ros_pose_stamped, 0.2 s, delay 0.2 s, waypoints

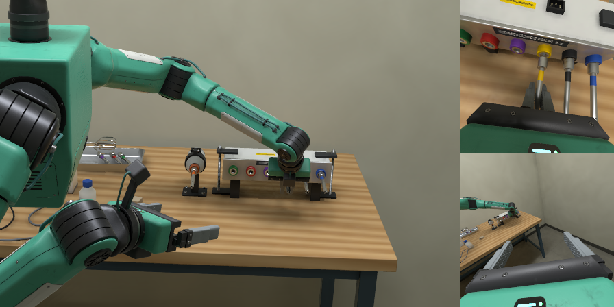R 349 -358 371, 63 74 -25, 76 -65 -1, 110. L 636 499 73, 5 56 -83, 100 -7 1, 12. Base. Camera 351 -1461 883, 6 94 -34, 100 -5 4
right_pose: {position: {x: 0.3493, y: -0.3580, z: 0.3712}, orientation: {x: -0.719, y: -0.325, z: -0.556, w: 0.261}}
right_gripper: {position: 0.1100}
left_pose: {position: {x: 0.6360, y: 0.4994, z: 0.0734}, orientation: {x: -0.699, y: -0.653, z: -0.217, w: 0.197}}
left_gripper: {position: 0.0116}
base: {forward: 0.0000, left: 0.0000, turn_left: 0.000}

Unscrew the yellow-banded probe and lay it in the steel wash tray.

right_pose: {position: {x: 0.3485, y: -0.3585, z: 0.3718}, orientation: {x: -0.719, y: -0.325, z: -0.557, w: 0.260}}
left_pose: {position: {x: 0.6302, y: 0.4995, z: 0.0908}, orientation: {x: -0.696, y: -0.655, z: -0.219, w: 0.195}}
left_gripper: {position: 0.0089}
base: {forward: 0.0003, left: 0.0000, turn_left: -0.001}
